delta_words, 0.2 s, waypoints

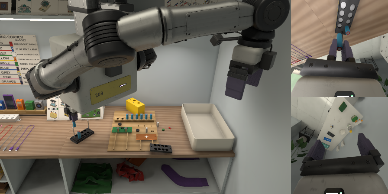R 245 220 482, 0 100 0, 69 0 72, 94. L -451 783 1162, 0 100 0, 80 0 -60, 16. Base. Camera 944, 1 47 88, 100 -2 0

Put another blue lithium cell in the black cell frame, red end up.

R right 0 L right 1 down 59 cw 2 close 16 B500500500
